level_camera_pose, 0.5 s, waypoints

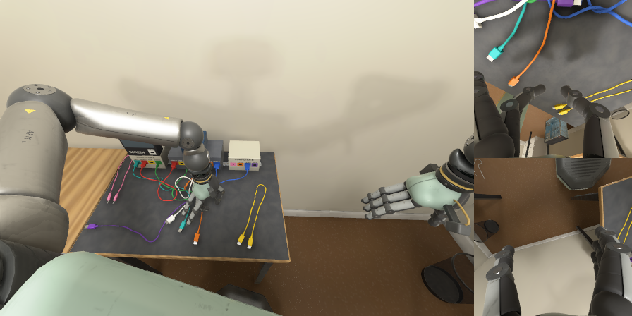R 413 430 195, 0 100 0, -97 0 26, 126, tips 0 -75 145, 23 74 147, 0 74 147, -23 74 147. L -95 619 318, 10 99 -12, 81 -1 59, 24, tips 0 22 145, 23 -103 129, 0 -20 146, -23 -103 129. Base. Camera 705, 0 75 67, 100 0 0
R603608299500600500403500526126t500500500i500500500m500500500r500500500 L476655330510599488581499559024t500500500i500500500m500500500r500500500 B500500500

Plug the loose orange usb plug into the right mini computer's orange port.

R603607299 L465664312497599486598500481024i500500499
